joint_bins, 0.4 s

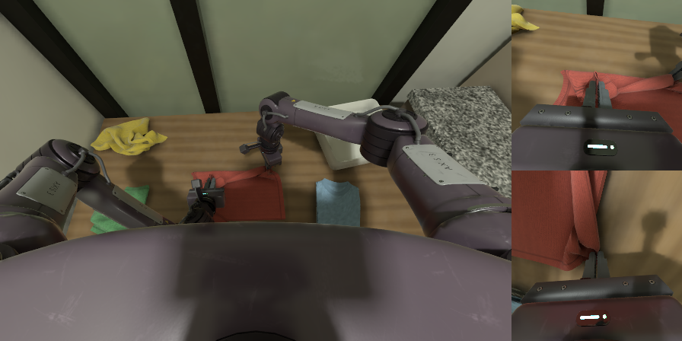R joints 64 10 -94 58 -72 -16 26, 482 -47 15, -6 -3 -100, 93 37 -7, 3. L joints 57 30 -147 104 81 -67 65, 398 159 46, 82 4 -57, 5 -100 0, 5. Torso joints 815. Base. Head 0 64. Camera 116 1 724, 43 0 -90, 0 -100 0

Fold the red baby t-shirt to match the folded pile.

129 136 132 139 128 124 138 0 128 128 128 128 130 128 127 15 128 128 128 128 128 128
